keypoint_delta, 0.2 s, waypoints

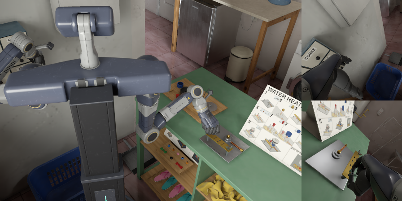R 320 1038 1005, -1 100 -4, 69 -2 -72, 3, tips 17 33 107, 19 58 108, 6 44 67, -10 41 60, -22 40 54. L -520 764 1153, 0 100 0, 18 0 -98, 96, tips 15 12 123, 21 -106 124, 4 -106 125, -13 -107 122, -28 -102 104. Base. Camera 1102, 1 64 77, 100 -2 0

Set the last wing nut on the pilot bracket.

R497502499504500499498500506t500503498i500497498m500500500r500500499l500500500 L500500500t500500500l500497498 B500500500
